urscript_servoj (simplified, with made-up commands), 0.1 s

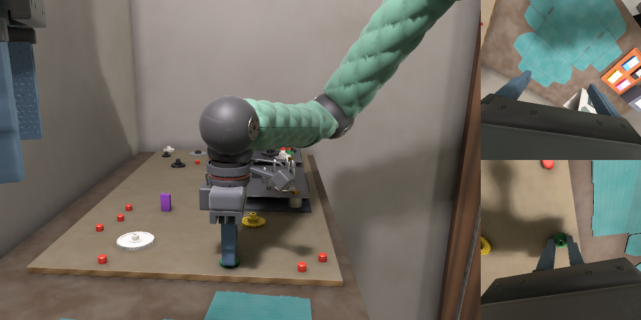R joints 1 44 -28 126 39 -100 68, 498 -286 832, 0 0 -100, 42 91 0, 24. L joints 79 27 -85 102 80 -92 74, 739 -13 1094, 0 0 -100, 0 100 0, 110. Torso joints 836. Base. Camera 693 297 1153, -33 -91 -26, -94 34 0
right: servoj([0.0230, 0.7736, -0.4808, 2.1943, 0.6847, -1.7390, 1.1896])
right: rq_move(200)
left: servoj([1.3783, 0.4800, -1.4770, 1.7863, 1.3992, -1.6099, 1.2952])
left: rq_move(0)
set_torso([0.836])
set_base([0.000, 0.000, 0.0000])

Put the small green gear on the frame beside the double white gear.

right: rq_move(255)
set_base([0.000, 0.000, 0.0001])
